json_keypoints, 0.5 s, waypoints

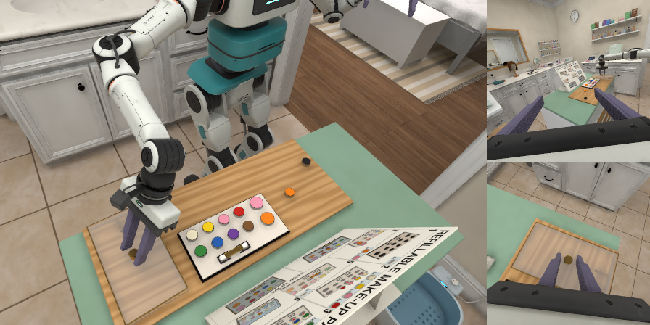R 445 -720 50, 4 -43 -90, -100 -8 0, 38. L 393 249 338, 49 -85 -19, -87 -49 -2, 128. Base. Camera 765 -779 706, -41 50 -76, 68 72 10
{"right": {"points": [440.7, -667.9, 158.1, 474.0, -717.6, 50.1, 416.5, -722.2, 49.8]}, "left": {"points": [334.2, 351.0, 360.6, 328.5, 212.2, 336.7, 457.1, 285.3, 339.7]}, "base": [0.0, 0.0, 0.000]}

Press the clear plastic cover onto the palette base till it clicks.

{"right": {"points": [440.7, -667.9, 160.0, 455.3, -718.9, 51.9, 435.4, -720.5, 51.8]}, "left": {"points": [333.9, 352.0, 360.8, 328.3, 213.1, 336.8, 456.9, 286.2, 339.9]}}
